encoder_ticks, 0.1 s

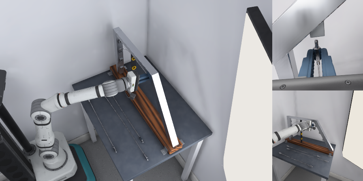R joints 19 4 76 48 27 42, 681 -136 330, 99 2 -15, -15 0 -99, 12. Torso joints 56. Base. Camera 194 -910 1322, 30 56 -77, 88 -48 -1
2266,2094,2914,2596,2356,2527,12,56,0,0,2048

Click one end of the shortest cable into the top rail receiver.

2274,2094,2917,2633,2363,2488,0,56,0,0,2048
